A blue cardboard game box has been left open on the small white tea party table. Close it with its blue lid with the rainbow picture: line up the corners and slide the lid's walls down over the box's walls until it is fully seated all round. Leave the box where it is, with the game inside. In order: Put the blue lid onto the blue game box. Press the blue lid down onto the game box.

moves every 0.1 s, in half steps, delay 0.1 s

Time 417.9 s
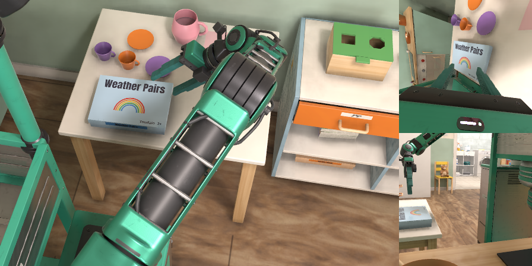C558 R482791467430571509570571491070e518683384

done
